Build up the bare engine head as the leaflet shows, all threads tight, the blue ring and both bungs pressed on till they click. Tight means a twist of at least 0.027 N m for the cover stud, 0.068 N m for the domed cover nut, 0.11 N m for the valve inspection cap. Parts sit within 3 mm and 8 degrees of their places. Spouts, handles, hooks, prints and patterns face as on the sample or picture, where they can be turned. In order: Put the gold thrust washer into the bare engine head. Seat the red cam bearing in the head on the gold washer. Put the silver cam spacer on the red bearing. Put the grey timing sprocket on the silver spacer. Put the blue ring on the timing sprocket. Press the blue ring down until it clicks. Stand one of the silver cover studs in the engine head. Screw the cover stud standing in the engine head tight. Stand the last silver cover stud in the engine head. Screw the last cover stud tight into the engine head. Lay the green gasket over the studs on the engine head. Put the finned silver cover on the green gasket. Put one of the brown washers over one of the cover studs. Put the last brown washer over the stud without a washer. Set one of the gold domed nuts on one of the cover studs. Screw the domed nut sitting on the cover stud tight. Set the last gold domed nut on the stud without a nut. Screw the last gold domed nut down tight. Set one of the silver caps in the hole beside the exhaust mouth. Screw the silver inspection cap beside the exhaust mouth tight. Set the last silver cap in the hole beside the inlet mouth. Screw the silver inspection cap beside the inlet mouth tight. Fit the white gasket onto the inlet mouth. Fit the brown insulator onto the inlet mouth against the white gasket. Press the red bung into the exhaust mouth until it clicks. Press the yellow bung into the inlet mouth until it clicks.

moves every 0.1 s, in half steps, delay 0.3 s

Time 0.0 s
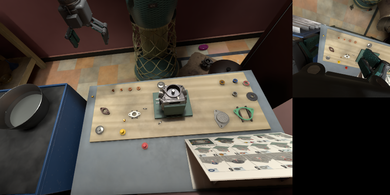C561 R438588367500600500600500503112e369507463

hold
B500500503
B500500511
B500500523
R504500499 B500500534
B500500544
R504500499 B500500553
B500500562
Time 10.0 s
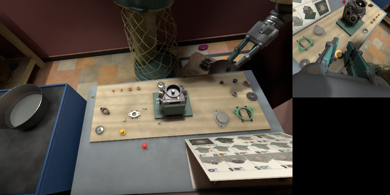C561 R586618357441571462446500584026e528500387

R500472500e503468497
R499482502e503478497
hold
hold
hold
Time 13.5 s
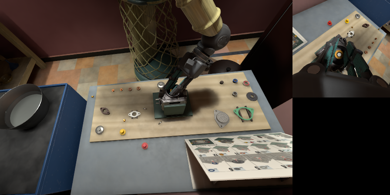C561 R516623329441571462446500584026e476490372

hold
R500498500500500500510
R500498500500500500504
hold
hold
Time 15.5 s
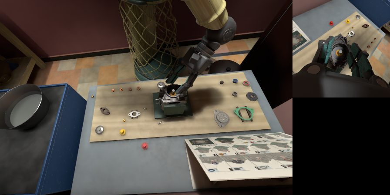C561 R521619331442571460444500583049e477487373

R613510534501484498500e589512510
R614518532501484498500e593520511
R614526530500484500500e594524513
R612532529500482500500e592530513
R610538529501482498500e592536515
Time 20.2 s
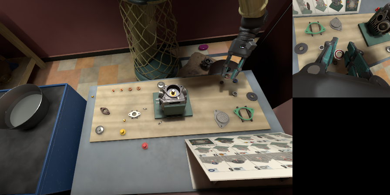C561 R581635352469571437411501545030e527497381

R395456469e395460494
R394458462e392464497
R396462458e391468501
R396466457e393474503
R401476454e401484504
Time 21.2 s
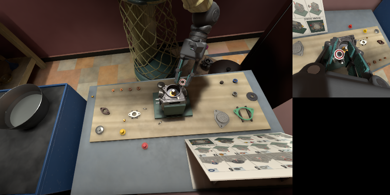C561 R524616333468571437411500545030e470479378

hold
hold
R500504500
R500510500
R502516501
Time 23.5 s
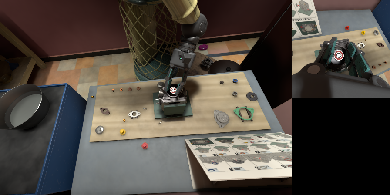C561 R516621328468571437411500545034e466482377

R499498502
R499498502500500500481
hold
hold
hold
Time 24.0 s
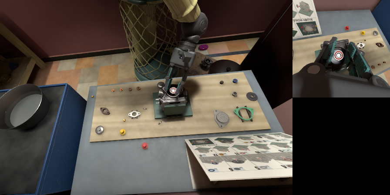C561 R517620329468571437411500545034e466481377

R501500502
R501504502
R502510501
R500516500
R500518500
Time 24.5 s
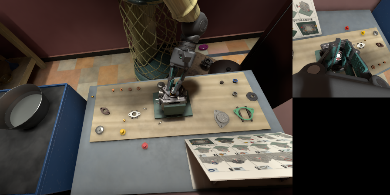C561 R516620329468571437411500545015e466481377

R500520500
R501522502e507518490
R500530500e505520489
R499530498e505520489
R499526498e505518491
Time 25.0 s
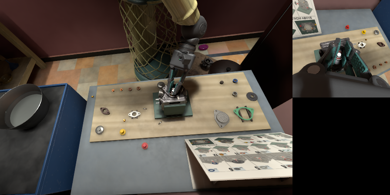C561 R517623329468571437411500545015e468483376

R500522500e504516493
Re502512494
R498522499
R500522500
hold
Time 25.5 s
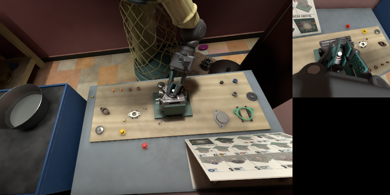C561 R517626329468570436411500546015e469486374

R500514500
R500496500
R500480500e481486509
R500462500e477478514
R499462502e481478513
R501480502e492490506
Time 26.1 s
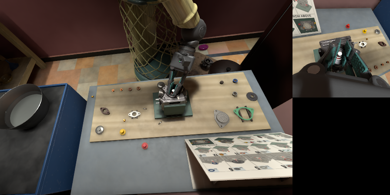C561 R517625329468570437411500545015e469485375

hold
hold
hold
hold
hold
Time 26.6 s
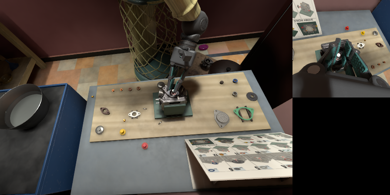C561 R517620329468571437411500545015e465481377

R501498502
R501498502
hold
hold
R516494509500500500525
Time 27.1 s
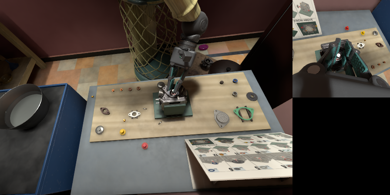C561 R517620329468571437411500545015e465481377

R537490517
R570486525e558496501
R600488530e584500500
R617500527e604510500
R623514522e613520500
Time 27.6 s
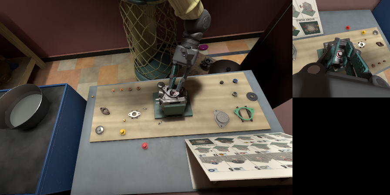C561 R520619330468571437411500545029e469480378

R623526516500500500500e615532501
R619538515e613542500
R615548513e608550501
R614554511e606558502
R610562508e603566506
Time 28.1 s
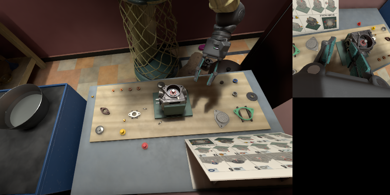C561 R551620336467571437411500546040e496484378

R609566505e600572509
R599570503e591576510
R588568499e578576511
R566554497
R539534495
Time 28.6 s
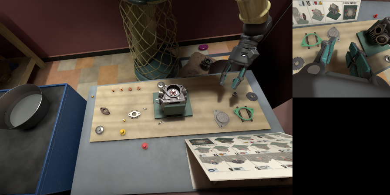C561 R581636339467571437411499546040e526500379

R518514497
hold
hold
R498500499
hold
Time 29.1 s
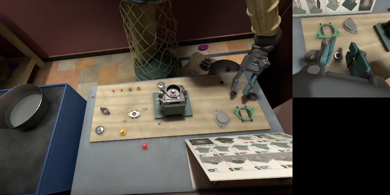C561 R597648339467571437411500546040e540514382

hold
R499500498
hold
hold
R500500500
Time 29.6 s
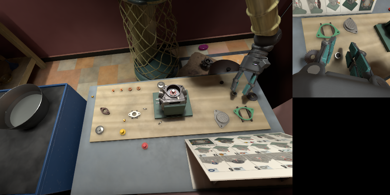C561 R597648339468571437411500546040e540514382

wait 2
R500504500
R500512500
R499522502
R499526502e505520497
R500522500e503518497
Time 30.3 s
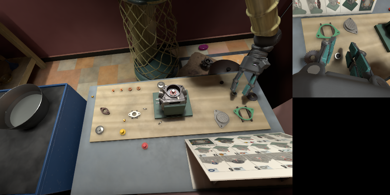C561 R597649338468571437411500546040e540514381

R500514500e503516497
R499506502e501506498
hold
hold
hold
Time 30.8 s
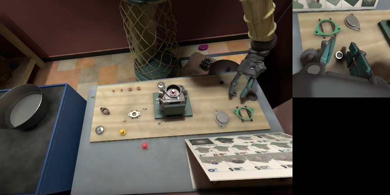C561 R597654338468571437411500546040e541519381

R500500500500500500477
hold
hold
hold
R499498502
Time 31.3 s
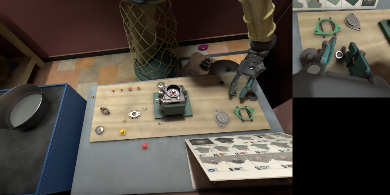C561 R597655338468571437411500546028e541519381

R499492502500500500496
R495484503
R474466509
R451450517
R426436518e436430489
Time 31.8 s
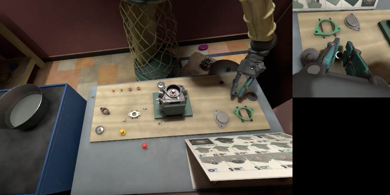C561 R596654338468571437411500545020e541518381

R405432518e419426486
R394432512e410424488
R391434507e405428490
R391438503e400434493
R389440496e395440496
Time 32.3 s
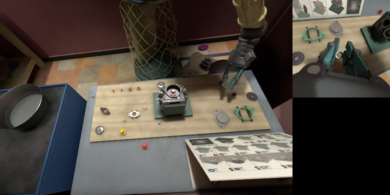C561 R578639342469571437411501545020e528503379

R387444487e390446498
R385446480e386452504
R386452470e384460505
R388460462e386468506
R394478456e396484505
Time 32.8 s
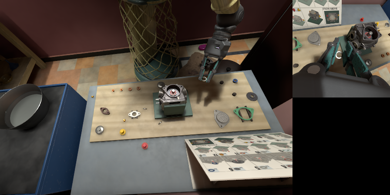C561 R548623341469571437411500545020e499485377

R403494454e412498501
R430506462e440506497
R459512477e470508495
R482510490e490508497
hold
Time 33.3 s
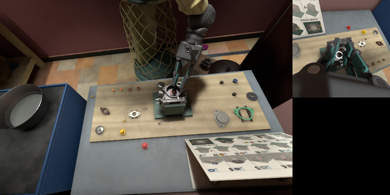C561 R520616331468571437411500545020e469479379

hold
hold
R500504500
R500510500
R502516501
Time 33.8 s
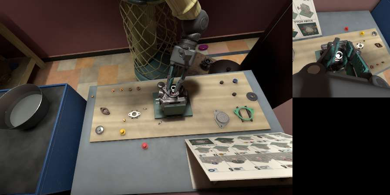C561 R516618329468571437411500546020e465480378

R501520502
R499522502
R500520500e505518489
R500516500
R502512501
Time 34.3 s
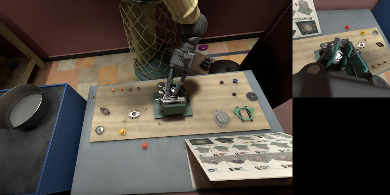C561 R516622328468571437411500546020e467482377

hold
hold
R499500502
hold
R499500502500500500510
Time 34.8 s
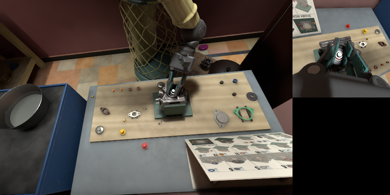C561 R517625328468571437411500546020e469485375

R499500502500500500504
R499498502
R501488502
R501478502
R501472502
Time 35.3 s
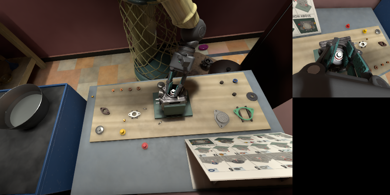C561 R516625328468571437411500545024e468485375

R501474502e487486509
R500484500
hold
hold
hold
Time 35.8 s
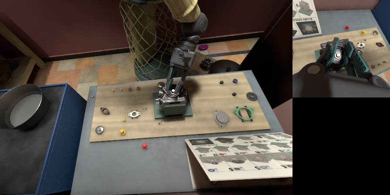C561 R517620329468571437411500545024e466481377

R501498502
hold
R501498502
hold
R501498502
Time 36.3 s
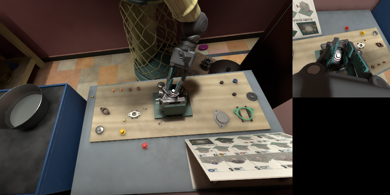C561 R517620329468571437411500546024e466481377

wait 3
R512492510504506495523
R524484518510514488500
R546472528518526482500e484496504
R566468536524538476500e485504500
R586470534527546473500e504514493
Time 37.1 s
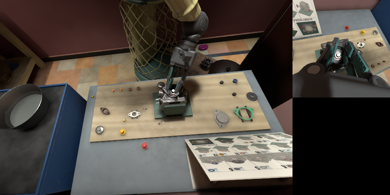C561 R517619329468572438412501547027e466480377

R596478527526552474500e523520486
R604488521525556478500e543526482
R607496517523556480500e558532480
R609504512520558483500e571536479
R610512508517560486500e579542480
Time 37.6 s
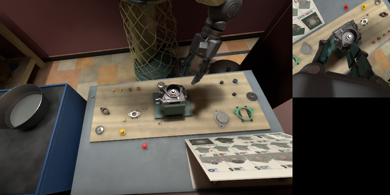C561 R536612337468589467435505576047e466482377

R611526506512562489500
R610536502509564490500
R611546500503564490500
R607554497498564491500e589554495
R604564495494562492500e584556498
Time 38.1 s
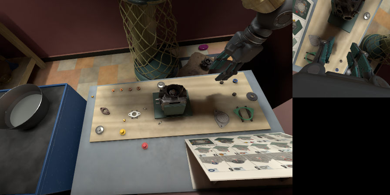C561 R565614340472596499485497599047e486492372

R598572492490562491500e583556502
R595580491487562488500e577552506
R592584492483562487500e576552510
R586584492481560486500
R578580492481554486500
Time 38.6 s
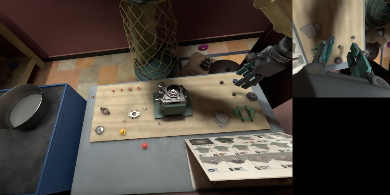C561 R593630338483598511543497590047e511506371

R558562494485540487500
R538538497490526491500
R516516496
R504506501497504497500
hold
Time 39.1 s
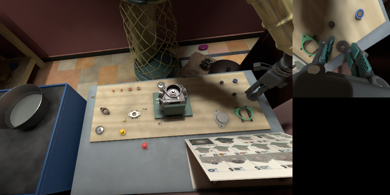C561 R615651336497600502581501559047e531518375

R499500502500500500500
R500500500
hold
hold
hold
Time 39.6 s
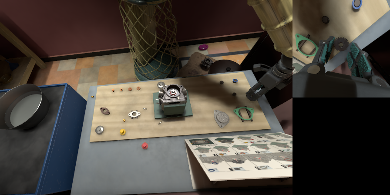C561 R617653336500600500584500554047e533519376

hold
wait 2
R500506500500500500484
R499512502
R499520502
R502524501
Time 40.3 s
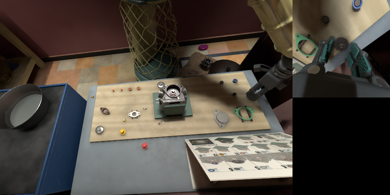C561 R617653336500600500584500554047e533519376

R502522501
R500516500
hold
hold
R500500500500500500482
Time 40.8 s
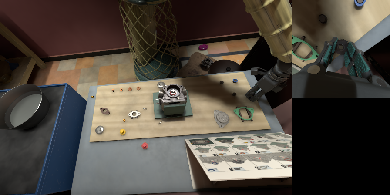C561 R617659336500600500584500554031e534523376

hold
hold
hold
hold
R499494502500502500492
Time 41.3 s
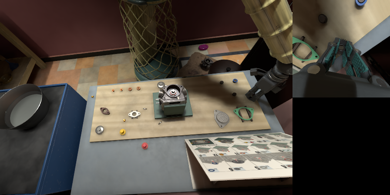C561 R617659335500600500584500554019e534524376

R494484500500504500500
R476464495500516500500e476468495
R457448491500532500500e462446495
R435432487500546500500e451426498
R420422482500558500500e443414502
R412420480499562502500e439412507
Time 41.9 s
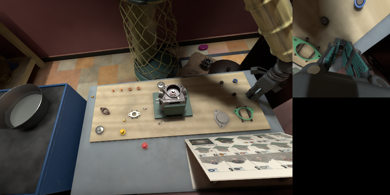C561 R615656335500600500587500549019e532520375

R410422481501564502500
R408426481501564502500
R405428482501564502500
R400434485501564502500
R398440486500564500500e439432522
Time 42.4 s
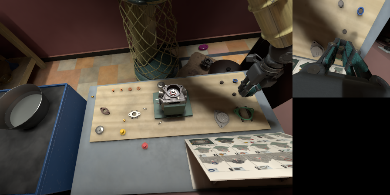C561 R594636330500600499600500499019e517498376

R393448489499564502500e439436523
R389456494501566502500
R386468497501566502500
R384480503501564502500
R383494509499564502500
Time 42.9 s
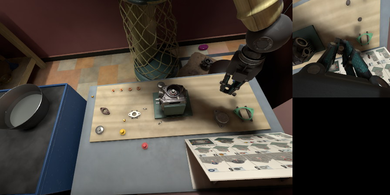C561 R567619326501600499582499442019e500478382

R382506511499564502500e467468521
R388516512499560502500
R398522513502552501500
R423520513502536501500
R450512508499520502500
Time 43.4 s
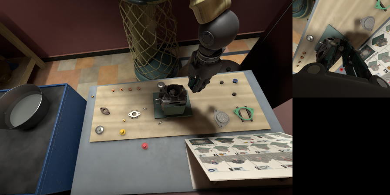C561 R535615327500600500534500406019e488465389

R478504504499508502500
R495500503
hold
hold
R501502502
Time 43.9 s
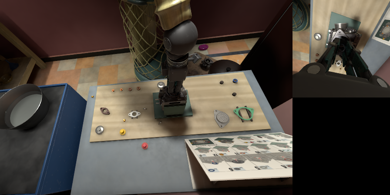C561 R517620330500600500505500400019e484463391

R501508502
R502514501
R502516501
R502514501
R500510500e500508494
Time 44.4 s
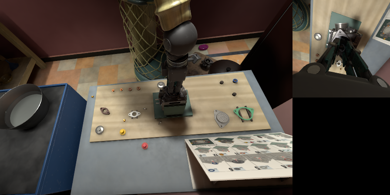C561 R517621330500600500505500400019e484464390

R499504502e497504497
Re498500499
hold
hold
R502500501500500500521
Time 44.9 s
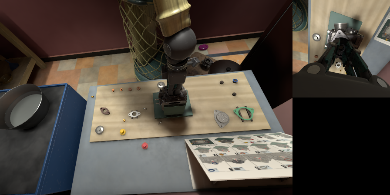C561 R517624330500600500505500400019e485466388

hold
hold
hold
R499498502
R499496502
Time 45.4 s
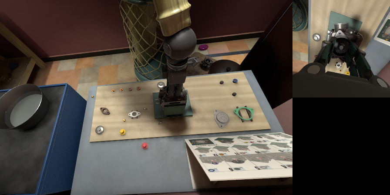C561 R517624330500600500505500400040e485466388

R500492500
hold
R501496502
hold
hold
R515492506499502498500
